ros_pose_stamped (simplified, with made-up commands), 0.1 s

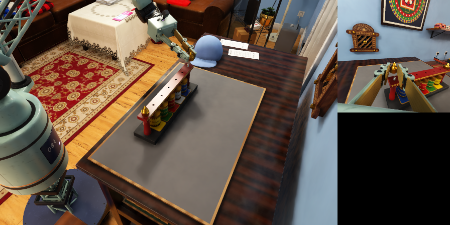R 713 312 191, 59 -76 -26, -80 -61 -3, 27. Camera 622 -562 707, 0 70 -71, 100 0 0
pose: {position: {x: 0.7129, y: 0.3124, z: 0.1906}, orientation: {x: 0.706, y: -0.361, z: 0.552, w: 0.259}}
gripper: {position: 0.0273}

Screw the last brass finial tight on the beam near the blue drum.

pose: {position: {x: 0.7043, y: 0.3128, z: 0.1826}, orientation: {x: 0.710, y: -0.353, z: 0.549, w: 0.265}}
gripper: {position: 0.0201}
